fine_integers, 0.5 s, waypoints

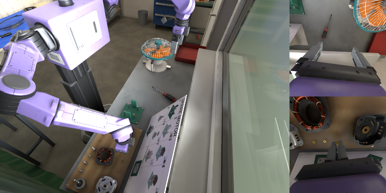R 520 -313 43, 0 0 -100, -30 95 0, 9. L 537 236 311, 0 0 -100, 0 100 0, 94. Base. Camera 721 -513 755, -29 58 -76, 89 46 1
52027,-31331,4284,-4727,31040,-31,893,53703,23580,31084,-3,31414,11,9400,0,0,0

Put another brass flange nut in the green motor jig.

46600,-11007,8739,-843,31408,19,28,53697,23649,31095,-7,31404,-5,9400,8,0,-2
